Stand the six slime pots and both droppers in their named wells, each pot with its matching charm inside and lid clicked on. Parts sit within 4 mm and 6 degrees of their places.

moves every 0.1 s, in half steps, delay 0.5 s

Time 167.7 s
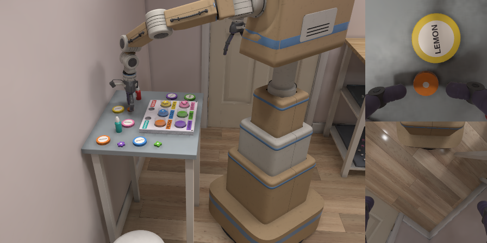C533 R568654662501600498416500446126t500426646i500574647e617572677 L437691576492600498473500596044t500530630i500470630e479586552

L504498499
Li500504500
Lt500498500i500504501
L504498499i500504501
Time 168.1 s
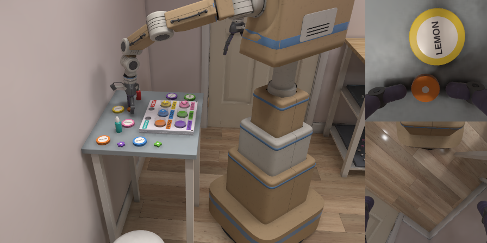C533 R568654662501600498416500446126t500426646i500574647e617572677 L437693576491600498473500596043t500530630i500470630e479589554

Lt500504501i500504501
Li500504501
Lt500500499i500501500
Lt500497499i500503499
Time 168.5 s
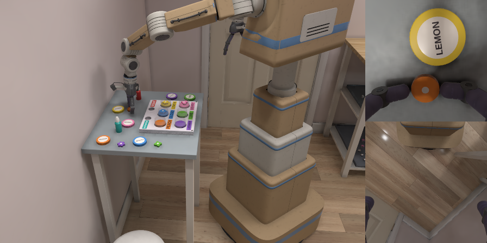C533 R568654662501600498416500446126t500426646i500574647e616572677 L437694576491600497473500596033t500523630i500474630e479589554

hold
L504496500t500497500
L504488499
L505480496
L505468496i500503499
L509456494500502500500
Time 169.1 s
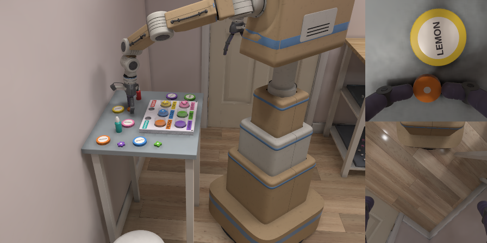C533 R568654662501600498416500446126t500426646i500574647e616572677 L437694576491600497473500596029t500524629i500478629e480589554

L522440478
L540434460500504500500
L557442443
L568460432499504498500
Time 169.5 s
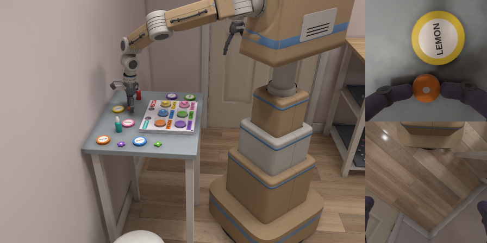C533 R568654662501600498416500446126t500426646i500574647e617572677 L437691576491600498473500596029t500523630i500478630e479587552

L572478428499504498500
L574488425501504497500
L574496425501504497500
L572500428499504498500i500504499
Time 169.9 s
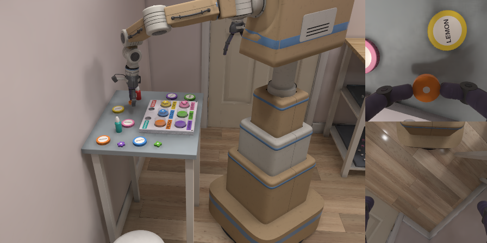C533 R568654662501600498416500446126t500426646i500574647e617572677 L442680571491600498475500597029t500523630i500478630e478580542

L572504428500504500500i500503499
L571506429500504500500
L557512443502504499500
L540516460
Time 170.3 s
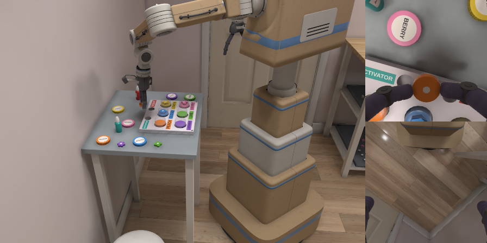C533 R568654662501600498416500446126t500426646i500574647e617572677 L456677556491600498478500597029t500523630i500478630e483574522

L520512481499502498500
hold
hold
hold
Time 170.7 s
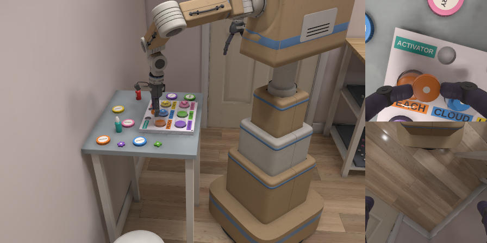C533 R568654662501600498416500446126t500426646i500574647e617572677 L470678542491600498481500598029t500523630i500478630e490570508

hold
hold
hold
L500498500
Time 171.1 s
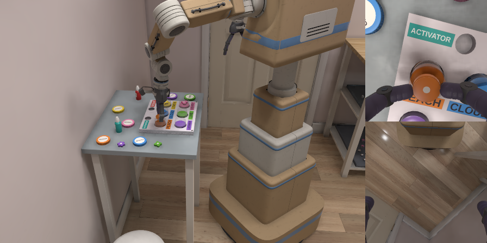C533 R568654662501600498416500446126t500426646i500574647e616572677 L474681538492600498482500598029t500523630i500478630e492569506

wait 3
L504504500
L507508501501500502500
L507506501
L504500500
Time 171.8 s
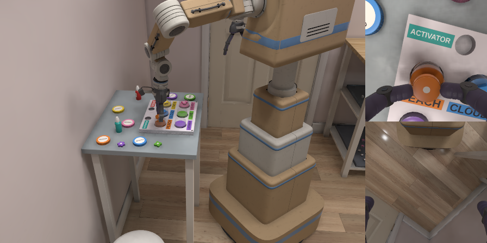C533 R568654662501600498416500446126t500426646i500574647e616572677 L473681538492600498482500598029t500523630i500478630e492569506

hold
hold
Lt500499500i500501500
Lt500501500i500501500
L502494499t500502500i500498500
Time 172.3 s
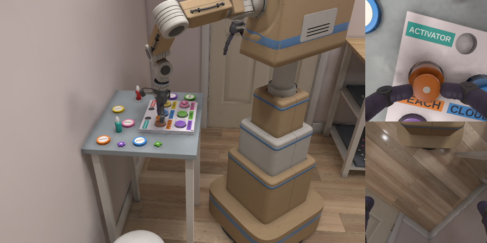C533 R568654662501600498416500446126t500426646i500574647e616572677 L474682539491600499482500598029t500523630i500478630e491569506

Lt500504500i500496500
Lt500504500i500495500
L502496499
L496486495500502500500
L485474484500504500500e512496482
L458474465500508500500i500499500e514496477
L434480447500512500500
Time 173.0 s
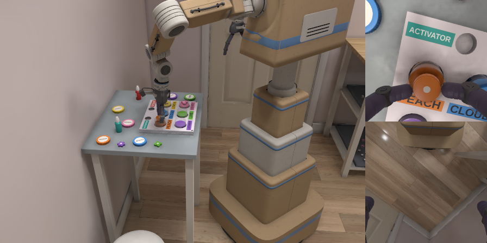C533 R568654662501600498416500446126t500426646i500574647e616572677 L474682539491600499482500598033t500526630i500477630e491569506

L421488437500514500500
L418494434500516500500
L418498434500516500500
L418502436501516502500
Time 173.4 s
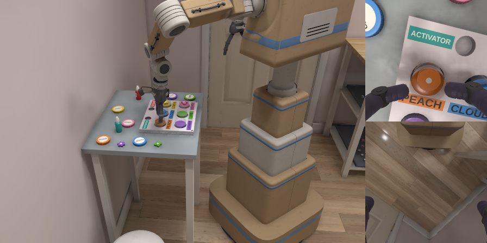C533 R568654662501600498416500446126t500426646i500574647e616572677 L472680537491600499483500599039t500529630i500473630e493569505

L421516437499514503500
L426528439499514503500
L446536457499512503500
L473538474499508503500
